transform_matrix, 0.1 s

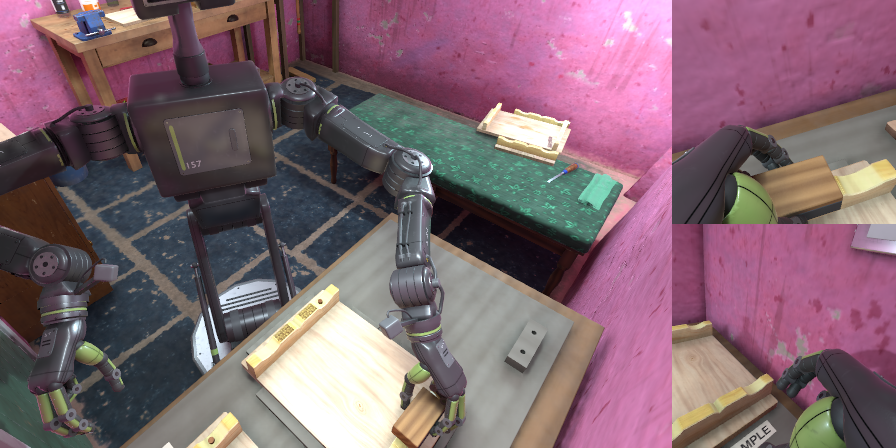R 562 -242 179, 41 30 -86, 83 -50 23, 56, tips 15 11 124, 23 82 125, 7 82 126, -10 40 66, -22 39 60. L 712 245 97, 25 -38 -89, -84 -54 -1, 44, tips 14 -15 124, 24 -74 126, 7 -75 125, -10 -43 56, -22 -42 51. Base. Camera 910 17 797, -68 24 -69, 32 95 1
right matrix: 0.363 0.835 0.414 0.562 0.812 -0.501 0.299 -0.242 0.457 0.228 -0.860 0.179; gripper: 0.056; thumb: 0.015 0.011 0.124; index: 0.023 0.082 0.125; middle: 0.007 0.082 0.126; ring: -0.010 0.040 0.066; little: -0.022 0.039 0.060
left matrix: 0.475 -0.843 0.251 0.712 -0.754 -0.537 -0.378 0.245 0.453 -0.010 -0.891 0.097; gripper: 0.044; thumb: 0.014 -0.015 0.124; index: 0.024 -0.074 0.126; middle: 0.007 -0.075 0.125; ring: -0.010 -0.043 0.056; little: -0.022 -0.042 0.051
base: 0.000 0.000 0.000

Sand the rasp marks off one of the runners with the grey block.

right matrix: 0.364 0.835 0.412 0.563 0.811 -0.502 0.300 -0.243 0.457 0.225 -0.860 0.178; index: 0.024 0.082 0.126
left matrix: 0.477 -0.843 0.248 0.721 -0.756 -0.537 -0.374 0.228 0.449 -0.009 -0.894 0.094; gripper: 0.029; thumb: 0.015 -0.044 0.117; index: 0.022 -0.059 0.122; middle: 0.006 -0.062 0.121; ring: -0.011 -0.042 0.056
base: 0.000 0.000 0.002
